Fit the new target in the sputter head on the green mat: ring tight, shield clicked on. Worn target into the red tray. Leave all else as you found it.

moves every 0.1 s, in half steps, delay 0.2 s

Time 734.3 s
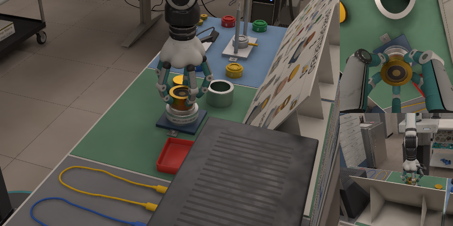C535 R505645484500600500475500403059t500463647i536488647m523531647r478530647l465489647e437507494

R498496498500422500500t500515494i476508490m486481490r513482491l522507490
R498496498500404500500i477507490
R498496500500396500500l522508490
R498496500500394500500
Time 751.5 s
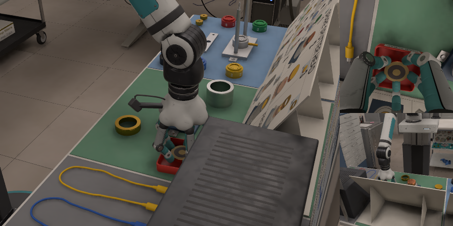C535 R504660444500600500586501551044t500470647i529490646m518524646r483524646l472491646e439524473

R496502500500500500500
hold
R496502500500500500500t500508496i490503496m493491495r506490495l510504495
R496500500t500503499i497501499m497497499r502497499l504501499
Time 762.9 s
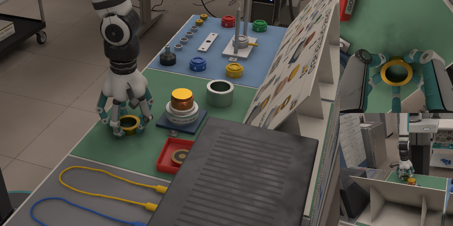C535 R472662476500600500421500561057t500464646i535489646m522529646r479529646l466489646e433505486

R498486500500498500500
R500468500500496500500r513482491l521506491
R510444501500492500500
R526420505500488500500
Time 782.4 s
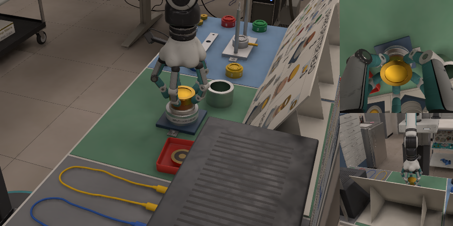C535 R505646483500600500597500476056t500464646i534489646m521529646r479529646l465489646e437507494

R496496500500604500500
R496496500500606500500
R496496500500606500500
R496496500500606500500m485483490
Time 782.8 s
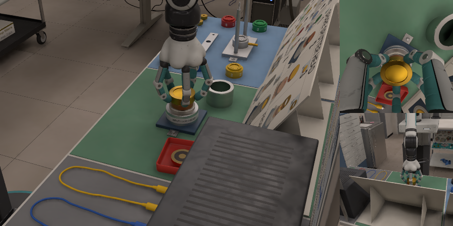C535 R505646483500600500553500415056t500464646i534489646m521529646r479529646l466489646e437508494

R496496500500606500500
R496496500500604498500
R496496500500604498500
R496496500500606500500
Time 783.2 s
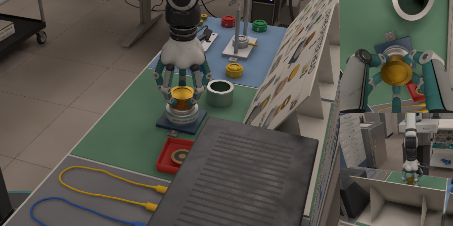C535 R505646483500600500478500402056t500464646i534489646m521529646r479529646l466489646e437508494

R498496500500606500500
R496496500500606500500
R496496500500602498500
R496496500500586500500
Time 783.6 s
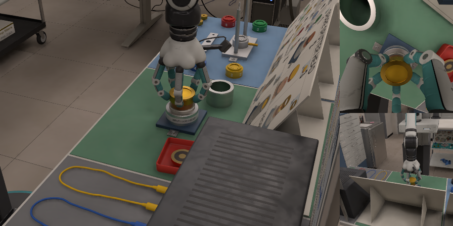C535 R505646483500600500416500446056t500464646i534489646m521529646r479529646l466489646e437508494

R496496500500564500500
R498496500500536500500
hold
hold
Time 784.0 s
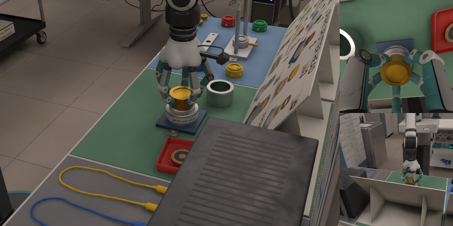C535 R505646483500600500400500491056t500464646i534489646m521529646r479529646l466489646e437508494

hold
R496496500500502500500t500508497i490504496m492491496r507490496l511503496
R496496500500504500500t500499500i499500500m500499500r500499500l501500500
R498496500500504500500i501500500m500501500r500501500l499500500
Rm500501500r499501500
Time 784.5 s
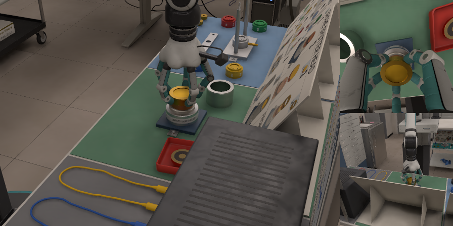C535 R505646483500600500400500493056t500463646i535489646m521529646r479529646l466489646e437508494

Rt500500499l499500500
R496498498500496500500t500499500i500500499m500501500r499500500
R496498498500476500500t500497500i502499500m501502500r498502500l497499500
R498498498500452498500l498499500
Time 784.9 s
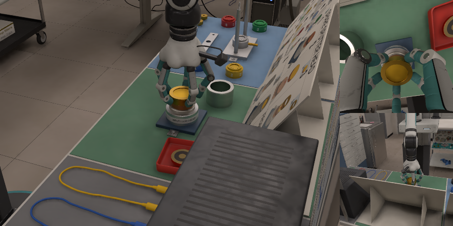C535 R505646484499600500400499494060t500462646i537488646m523531647r478531646l464489647e437508494

R498498500500424498500
R498498500500406500500i501500500m501502500r499501500l498499500
R498498498500396500500i501500500r499501500
R498498498500394500500
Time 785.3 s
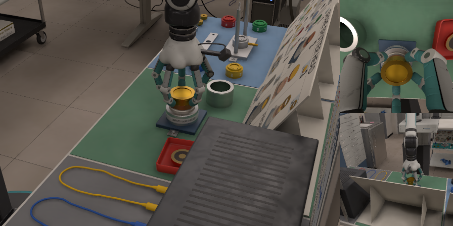C535 R505646484500600500411500454065t500459646i538487646m524533647r476533646l462488647e437508494

R498498498500396500500t500499500
R498498498500396500500r500501500
R496498498500394500500i501500500
R496498498500394500500
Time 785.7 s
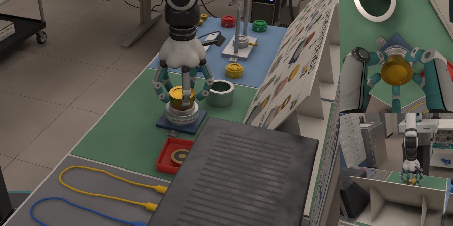C535 R505646484500600500469500405067t500458646i539487646m524534647r476533646l460487647e437508494

R498498500500396500500
R498498500500396502500
R498498498500396502500
R498498498500394500500
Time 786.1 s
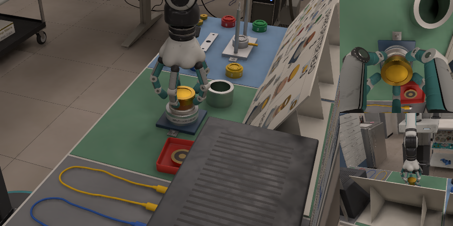C535 R505646484500600500544500410068t500458646i540487646m524534647r476534646l460487647e437508494

R498498498500394500500
R498496500500396500500
R498498500500396500500
R498498498500394500500
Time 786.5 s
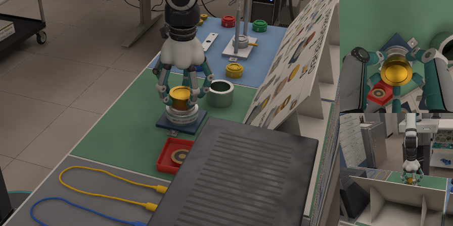C535 R505646483500600499594500467068t500458646i540487646m524534647r476534646l460487647e437508494

R496498498500394500500
R496498498500396500500
R498498498500396500500
R498498500500396500500
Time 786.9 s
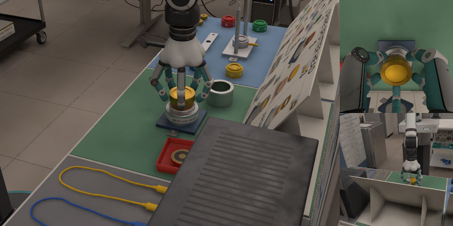C535 R505646484500600500590500543068t500458646i540487646m524534647r476534646l460487647e437507494

R498498500500394500500
R498498500500394500500
R498498498500396500500
R496498498500398500500
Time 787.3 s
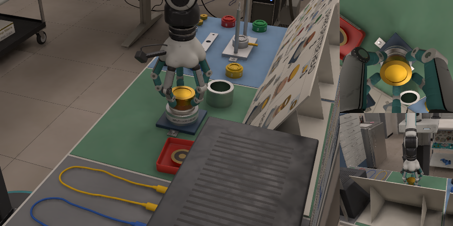C535 R505646484500600500535500594068t500458646i540487646m524534647r476534646l460487647e437508494

R496498498500414500500
R498498498500436500500
R498498498500464500500
hold
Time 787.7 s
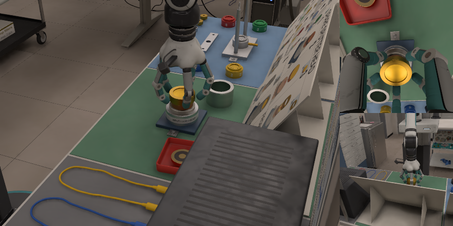C535 R505646484500600500468500595068t500458646i540487646m524534647r476534646l460487647e437508494

hold
hold
R498496500500498500500t500503500i497500500m498497500r502497500l503501500
R498496500500496500500t500504500i496501500m497495500r502496500l505501500
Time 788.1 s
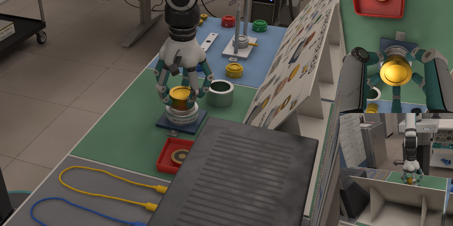C535 R505646483500600500459500591068t500458646i540487646m524534647r476534646l460487647e437508494

R498498500500496500500t500504500i496501500r502496500l505501500
Rt500504500i496501500m497496500r503496500l505502500
Rt500499500i496501500l501500500
R498498498500504500500t500502499i496501499m497496498r503497499l505502498
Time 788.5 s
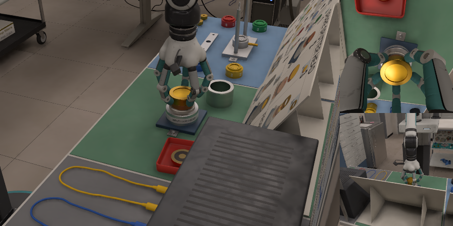C535 R505646484500600500456500590059t500462646i536488646m522530647r478530647l464488647e437508494

R498498498500524498500t500509497i488504496m492488495r507490496l513504495
R498498498500548498500t500516495i480507492m487482491r512483491l521507491
R498498498500574500500t500516494i478508490m486481489r513481490l523507490
R498498498500592500500m486481490
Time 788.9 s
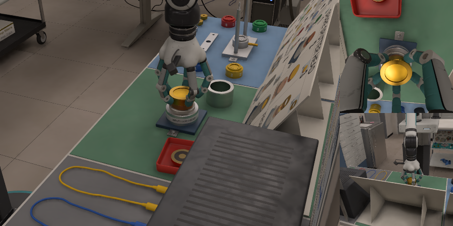C535 R505646484500600500473500596056t500463646i535488646m521528646r479529646l465489646e437507494

R496498498500600500500i479507491r512482491
R496498498500602500500i480507491
R496498498500602500500l523506491
R496498498500604498500
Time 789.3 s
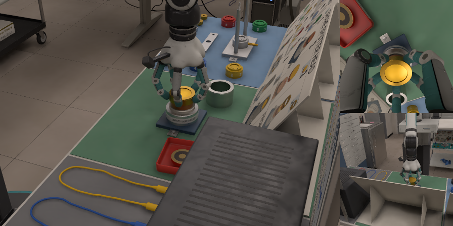C535 R505646484500600500542500591055t500463646i534489646m521529646r479529646l465489646e437508494

R496496498500604498500
R496496498502602500500
R496498498502602500500
R496498500500604500500
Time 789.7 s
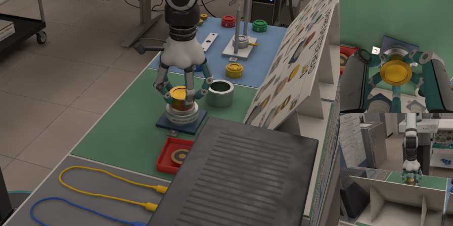C535 R505646484500600500593500537055t500463646i534489646m520529646r479529646l466489646e437508494

R496496500500604500500
R496498500500602500500
R496498500500602500500
R496496500500602500500
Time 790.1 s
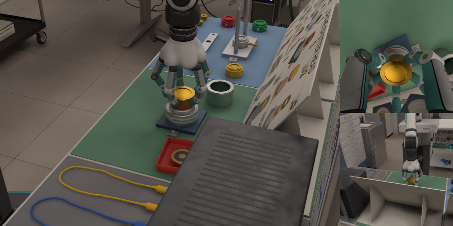C535 R505646483500600500593500463055t500463646i534489646m520529646r479529646l466489646e437508494

R496496500500604500500
R496498500500604498500
R496498500500602498500r511481490l523506490
R496496500500602500500
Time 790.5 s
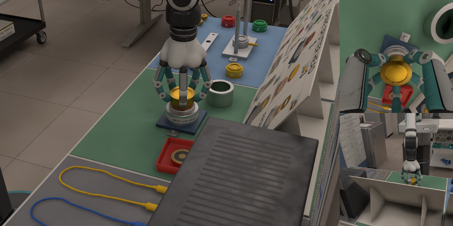C535 R505646483500600500542500409055t500463646i534489646m521529646r479529646l466489646e437508494

R496496500500604500500
R496496502500600500500
R498496502500584498500
R498496500500564498500i480510491m484483490r509480491l523502491
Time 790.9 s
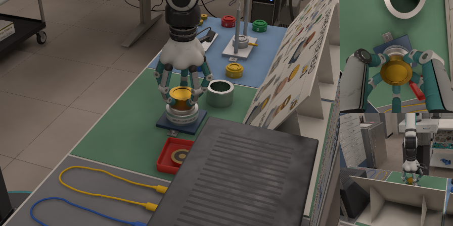C535 R505646483499600500470500405056t500464646i534487646m523528646r481529646l466491646e437508494

R500496500500538500500i480512491m481484490r506479491l523499491
Ri481516491m479486490r504477492l524495491
Ri482517491m477487490r502476491l524494491
R498496500i483518491l525493491
